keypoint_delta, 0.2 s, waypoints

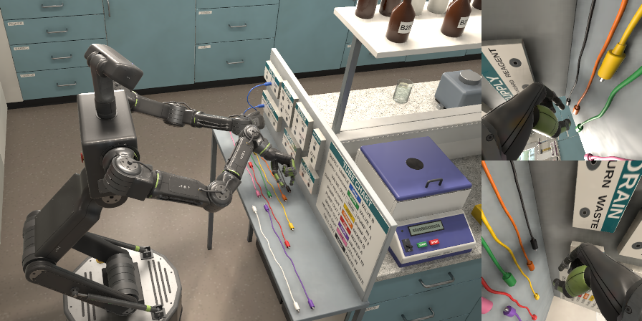R 262 1290 1370, 27 60 -76, 94 1 34, 9, tips 15 30 124, 15 63 125, 7 44 74, -10 40 67, -21 39 60. L 133 1333 1767, -28 60 75, -93 3 -36, 11, tips 15 -28 124, 15 -65 125, 6 -44 74, -10 -40 66, -21 -39 60. Base. Camera 1373, 5 66 75, 100 -7 0

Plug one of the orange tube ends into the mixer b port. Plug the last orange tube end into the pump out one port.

R501507501494501499502502502t500499500i500500500m500500499r500500500l500500500 L500503500506500502498501498t500500500i500500500m500500499r500500499l500500500 B500500500
